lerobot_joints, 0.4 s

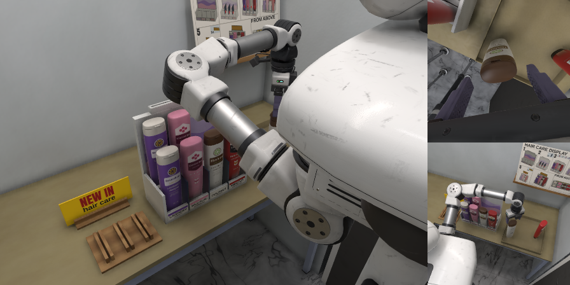R joints -7 111 83 102 68 91 -127, 567 -355 254, 0 0 -100, 51 -86 0, 80. Torso joints 689. Base. Camera 118 397 701, 57 -59 -57, -72 -70 0
{"j1.pos": -7.2, "j2.pos": 111.3, "j3.pos": 83.3, "j4.pos": 102.0, "j5.pos": 67.6, "j6.pos": 91.4, "j7.pos": -127.2, "grip.pos": 73, "t1.pos": 688.6, "forward.pos": 0.0, "left.pos": 0.0, "turn_left.pos": 0.0}

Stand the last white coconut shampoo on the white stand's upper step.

{"j1.pos": -7.0, "j2.pos": 110.5, "j3.pos": 84.8, "j4.pos": 103.2, "j5.pos": 68.9, "j6.pos": 90.3, "j7.pos": -127.8, "grip.pos": 73, "t1.pos": 688.5, "forward.pos": 0.0, "left.pos": 0.0, "turn_left.pos": 0.0}
